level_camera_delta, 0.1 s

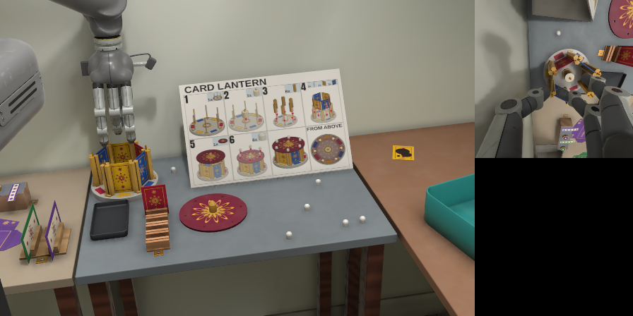R -316 547 1259, -3 100 -8, 16 -7 -98, 12, tips 0 -19 176, 30 60 184, 0 16 178, -30 63 184. Camera 688, -3 46 89, 100 6 0

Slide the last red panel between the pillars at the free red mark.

R500500498500500500499t500500500i500541489m500499500r500543486
